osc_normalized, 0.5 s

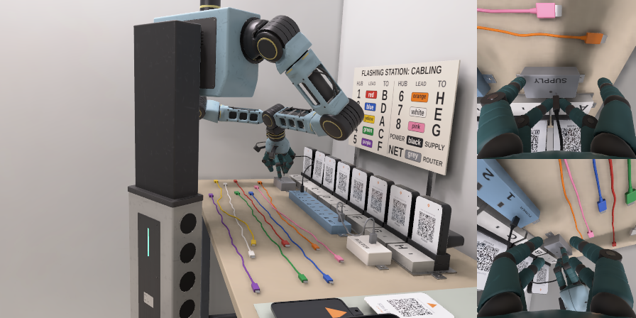R 398 -22 119, 46 20 -87, -41 91 0, 38, tips 19 -27 131, 19 27 131, -19 27 131, -19 -27 131. L 525 69 70, 21 -11 -97, 58 81 3, 105, tips 19 68 130, 19 -53 132, -19 -11 130, -19 10 131. Base. Camera -780 -900 407, 72 67 -18, 68 -73 3

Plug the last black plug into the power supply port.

[0.000, 0.000, 0.000, 0.000, 0.000, 0.000, 0.31, 0.000, 0.000, 0.000, 0.000, 0.000, 0.000, 0.000, 0.000, 0.000, 0.000, 0.000, 0.000, 0.014, -0.064, -0.027, 0.020, 0.015, 0.001, -0.89, 0.000, 0.000, 0.000, 0.000, 0.000, 0.000, 0.000, 0.000, 0.000, 0.000, 0.000, 0.000, 0.000, 0.000, 0.000]
